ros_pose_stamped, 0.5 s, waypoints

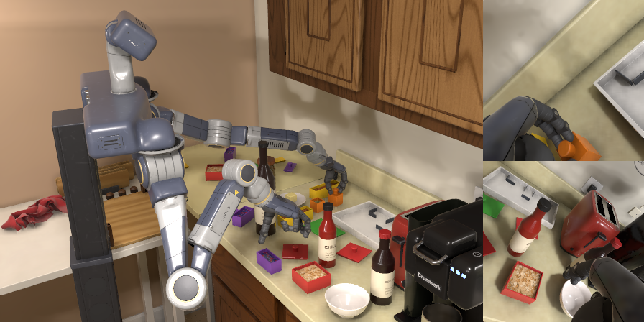R 379 -256 200, 0 0 -100, 100 0 0, 96, tips 15 -12 123, 23 106 124, 6 106 125, -10 40 66, -22 39 60. L 739 206 58, 0 4 -100, -98 -18 -1, 19, tips 15 -29 124, 24 -63 125, 6 -64 125, -10 -43 56, -22 -42 51. Base. Camera -53 -1490 971, 24 89 -39, 96 -28 -5
right_pose: {position: {x: 0.3787, y: -0.2557, z: 0.1995}, orientation: {x: -0.707, y: -0.707, z: 0.000, w: 0.001}}
right_gripper: {position: 0.0960}
right_thumb: {thumb_x: 0.0150, thumb_y: -0.0123, thumb_z: 0.1230}
right_index: {index_x: 0.0232, index_y: 0.1055, index_z: 0.1243}
right_middle: {middle_x: 0.0061, middle_y: 0.1063, middle_z: 0.1253}
right_ring: {ring_x: -0.0098, ring_y: 0.0402, ring_z: 0.0663}
right_little: {little_x: -0.0215, little_y: 0.0386, little_z: 0.0599}
left_pose: {position: {x: 0.7393, y: 0.2055, z: 0.0581}, orientation: {x: -0.768, y: 0.640, z: 0.009, w: 0.015}}
left_gripper: {position: 0.0190}
left_thumb: {thumb_x: 0.0148, thumb_y: -0.0294, thumb_z: 0.1241}
left_index: {index_x: 0.0235, index_y: -0.0632, index_z: 0.1246}
left_middle: {middle_x: 0.0057, middle_y: -0.0636, middle_z: 0.1253}
left_ring: {ring_x: -0.0104, ring_y: -0.0426, ring_z: 0.0560}
left_little: {little_x: -0.0218, little_y: -0.0416, little_z: 0.0508}
base: {forward: 0.0000, left: 0.0000, turn_left: 0.000}

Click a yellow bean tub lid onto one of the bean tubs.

right_pose: {position: {x: 0.3789, y: -0.2554, z: 0.1999}, orientation: {x: -0.707, y: -0.707, z: 0.000, w: 0.001}}
right_thumb: {thumb_x: 0.0149, thumb_y: -0.0120, thumb_z: 0.1231}
right_index: {index_x: 0.0231, index_y: 0.1056, index_z: 0.1243}
right_middle: {middle_x: 0.0059, middle_y: 0.1063, middle_z: 0.1253}
right_ring: {ring_x: -0.0098, ring_y: 0.0402, ring_z: 0.0662}
right_little: {little_x: -0.0213, little_y: 0.0386, little_z: 0.0598}
left_pose: {position: {x: 0.7242, y: 0.2255, z: 0.0881}, orientation: {x: -0.768, y: 0.640, z: 0.010, w: 0.015}}
left_gripper: {position: 0.0196}
left_thumb: {thumb_x: 0.0150, thumb_y: -0.0289, thumb_z: 0.1242}
left_index: {index_x: 0.0236, index_y: -0.0648, index_z: 0.1248}
left_middle: {middle_x: 0.0056, middle_y: -0.0637, middle_z: 0.1254}
left_ring: {ring_x: -0.0104, ring_y: -0.0426, ring_z: 0.0591}
left_little: {little_x: -0.0218, little_y: -0.0406, little_z: 0.0548}
base: {forward: 0.0008, left: 0.0002, turn_left: -0.001}
